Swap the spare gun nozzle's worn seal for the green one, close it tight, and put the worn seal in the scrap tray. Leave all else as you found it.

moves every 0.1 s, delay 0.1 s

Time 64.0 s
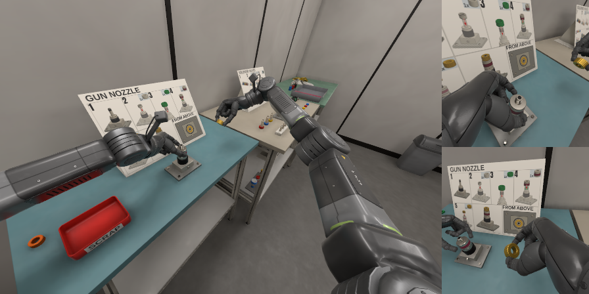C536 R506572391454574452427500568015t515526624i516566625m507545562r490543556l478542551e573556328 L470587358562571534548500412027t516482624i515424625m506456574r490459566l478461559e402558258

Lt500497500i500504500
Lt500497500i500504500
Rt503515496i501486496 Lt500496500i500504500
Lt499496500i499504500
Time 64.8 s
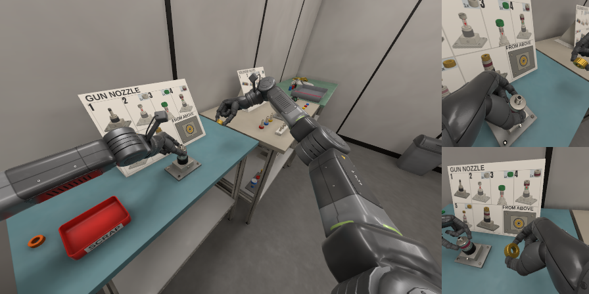C536 R506572391454574452427500568015t516526624i515566625m507545562r490543556l478542551e573556328 L470587358562571534548500412019t515477624i515429625m506456574r490459566l478461559e402558258

Li502514497m500500497r500500497l501499497
L499495498m500500497r500500497
L499487498t501487497m500500497r500500497l500500498
L500480498m500500497r500500497l500500498
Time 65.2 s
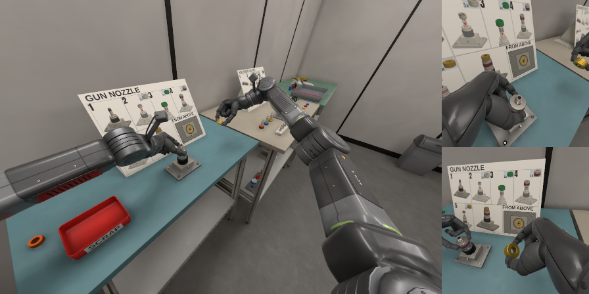C536 R506572391454574451427500568015t516526624i515566625m507545562r490543556l478542551e573556328 L470587358562571534548500412018t515476624i516431625m506456570r490459562l479460556e402558258

L500475498m500500497r500500497l500500498
L500474498
Rt500515496i502485496 L499473498m500500497r500499497l500499498e502483501
Re499496501 L496476494
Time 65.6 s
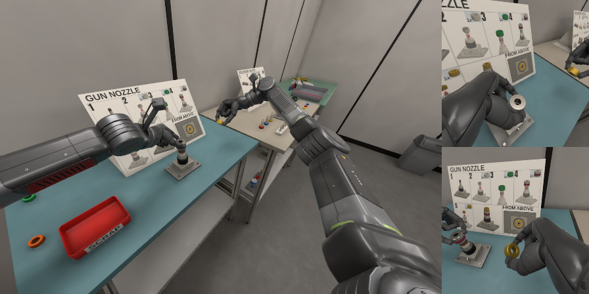C536 R506572391454575452427500568015t516526624i515566625m507545562r490543556l478542551e573556328 L470578358562571534548500413017t515476624i516431625m506456567r490459559l479460554e402554258

L488482484m500500497l500499498
L480496473m500499498r499499498
L473514466
L473531466
